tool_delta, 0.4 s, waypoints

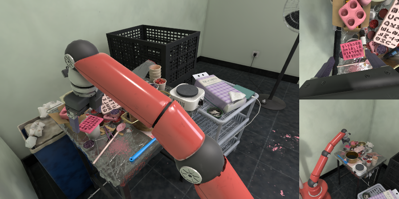R -220 339 392, -25 96 11, 40 0 92, 94. Camera 445, -3 57 82, 100 5 0

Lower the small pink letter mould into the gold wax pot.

R503511532500500499500
